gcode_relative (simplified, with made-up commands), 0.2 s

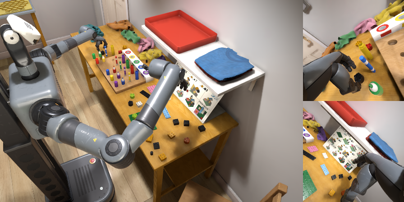R 603 -197 339, -1 1 -100, 96 30 0, 96, tips 17 -13 122, 29 106 123, 6 107 125, -18 107 121. L 499 743 51, -1 0 -100, -90 -43 0, 44, tips 17 -16 123, 26 -77 124, 6 -77 124, -13 -40 66. Base. Camera 194 -824 1045, 30 62 -72, 90 -43 1

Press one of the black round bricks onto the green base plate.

T2 G91 G1 X-0.1 Y0.1 Z-0.4 A0.0 B0.0 C0.0 S44.0
